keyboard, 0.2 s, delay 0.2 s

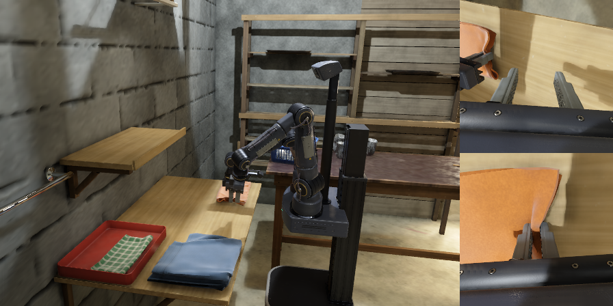R 22 753 1772, 1 100 7, -13 7 -99, 11. L 52 640 1553, -3 90 43, -13 42 -90, 50. Base. Camera 770, 1 27 96, 100 -2 0

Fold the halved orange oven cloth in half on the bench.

R> d1 w1 x6
